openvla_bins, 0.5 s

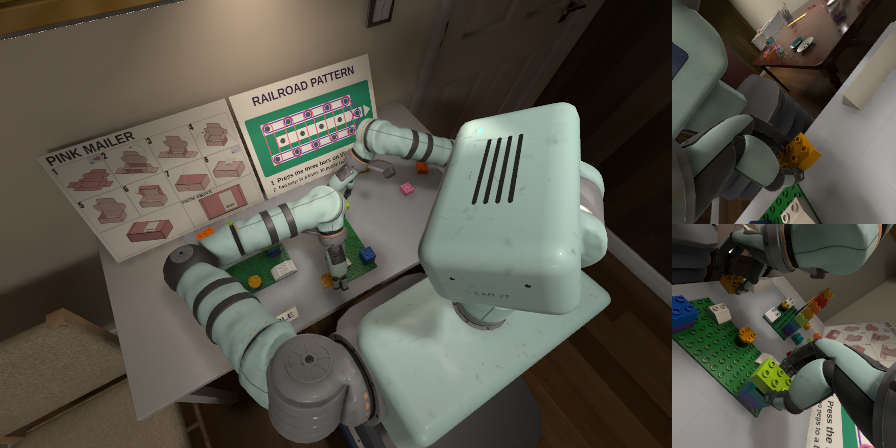R 8 -66 856, -3 51 86, -86 42 -28, 26, tips 13 20 104, 17 59 105, 3 59 105. L -3 132 774, -3 51 86, -37 -81 47, 26, tips 13 -19 104, 19 -57 105, 3 -58 105. Base. Camera 798, 4 -51 -86

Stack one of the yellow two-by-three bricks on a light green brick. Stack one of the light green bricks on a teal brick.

127 132 135 128 128 128 35 127 126 129 128 130 128 128 129 129 128 128 128 128 128 128 36 127 130 128 128 127 129 128 128 128 128 128 128
